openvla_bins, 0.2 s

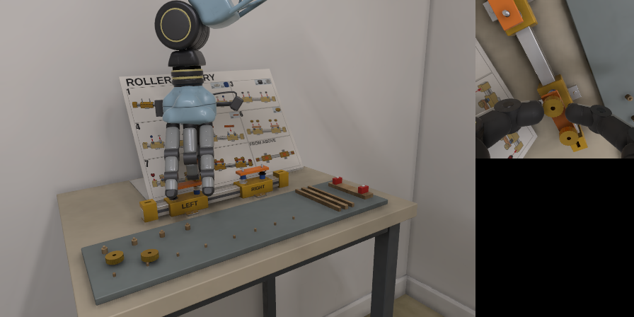R -84 32 688, 5 97 25, 5 25 -97, 23, tips 0 -24 158, 30 124 158, 0 22 160, -30 123 158. Camera 272, -5 -97 -26

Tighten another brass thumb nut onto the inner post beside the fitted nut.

129 128 128 125 65 111 38 128 128 128 128 128 128 128 128 128 128 128 128
